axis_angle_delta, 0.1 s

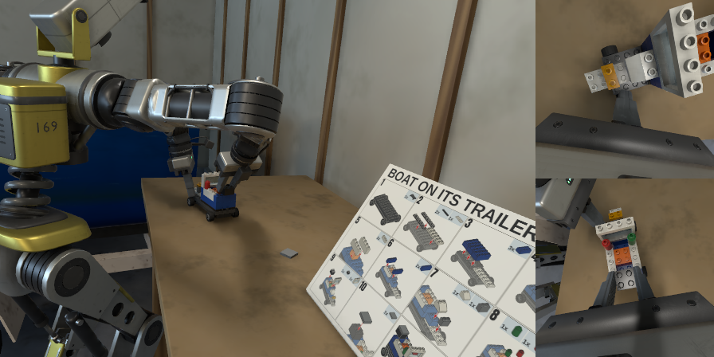R 306 -282 103, 27 51 -82, 89 -46 1, 30. L 337 -140 45, 14 -21 -97, -84 -54 0, 0. Base. Camera -548 -814 419, 87 41 -27, 45 -89 9

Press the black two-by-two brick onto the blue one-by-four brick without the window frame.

right position: 0.0 0.0 0.0; gripper: 0.0
left position: 0.1 0.0 -0.1; rotation: 0.76 -0.64 -0.09 0.3
base: 0.0 0.0 0.0
